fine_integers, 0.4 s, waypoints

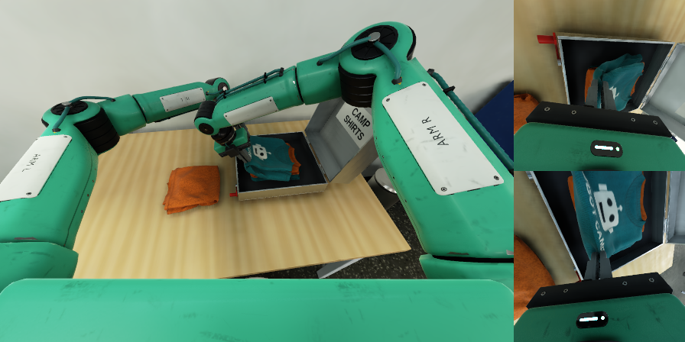R 570 40 129, 11 -44 -89, 3 -90 44, 4. L 717 49 122, -4 -43 -90, 4 -90 43, 8. Base. Head 0 50. Camera 134 1 584, 64 0 -77, 0 -100 0
56990,3962,12892,26826,697,1467,434,71693,4908,12165,26926,415,-648,783,0,0,0,16,8737

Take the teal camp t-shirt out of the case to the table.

57243,-424,23781,28338,654,1240,0,71991,297,23625,28418,412,-668,450,4,4,-3,12,8736
